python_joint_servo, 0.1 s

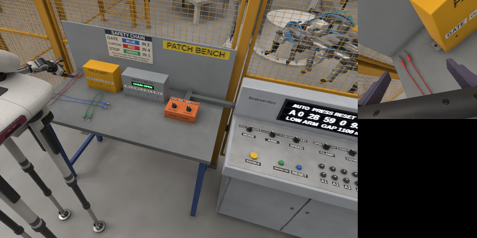R joints -97 106 84 122 -83 -42 -7, 742 214 1072, 76 -5 -65, -33 -88 -32, 110. Torso joints 642. Base. Camera -384 -934 1994, 69 18 -70, 29 -96 4
arm.servo_j([-1.694, 1.856, 1.459, 2.121, -1.447, -0.734, -0.131])
arm.gripper.move(0.110)
torso.move(0.642)
base.move(0.000, 0.000, 0.000)

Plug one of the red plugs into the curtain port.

arm.servo_j([-1.646, 1.896, 1.489, 2.012, -1.587, -0.850, -0.166])
torso.move(0.641)
